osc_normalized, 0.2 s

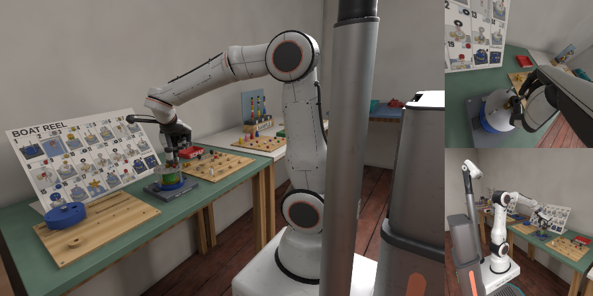R 605 12 104, 4 -3 -100, 65 -75 5, 14, tips 24 41 155, 24 92 157, 9 62 102, -14 58 87, -31 56 78. Base. Camera -160 533 426, 66 -69 -30, -74 -67 -8

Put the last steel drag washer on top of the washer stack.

[0.001, -0.006, 0.119, 0.000, 0.000, 0.000, 0.79, 0.000, 0.000, 0.000, 0.000, 0.000, 0.000, 0.000, -0.002, 0.008, 0.001, -0.001, 0.013, 0.004, -0.001, 0.009, 0.000, 0.000, 0.000]
